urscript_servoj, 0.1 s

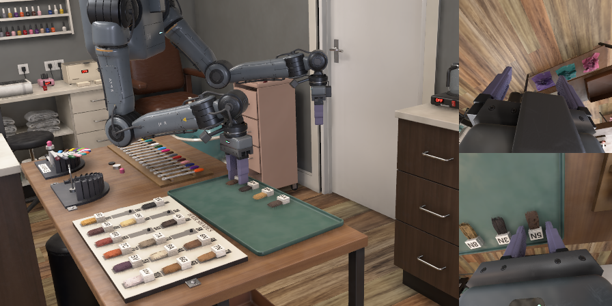R joints -6 -3 15 114 -6 -108 -50, 377 -321 18, 0 0 -100, -65 76 0, 41. L joints 34 -3 -7 67 5 -101 3, 613 183 55, 0 0 -100, 0 -100 0, 94. Torso joints 545. Base. Camera 573 -1651 511, -15 94 -30, 99 14 -7
servoj([-0.1045, -0.0604, 0.2596, 1.9947, -0.1022, -1.8788, -0.8739]) # right
rq_move(144) # right
servoj([0.5963, -0.0581, -0.1147, 1.1665, 0.0853, -1.7658, 0.0438]) # left
rq_move(0) # left
set_torso([0.545])
set_base([0.000, 0.000, 0.0000])

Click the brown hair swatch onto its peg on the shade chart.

rq_move(252) # right
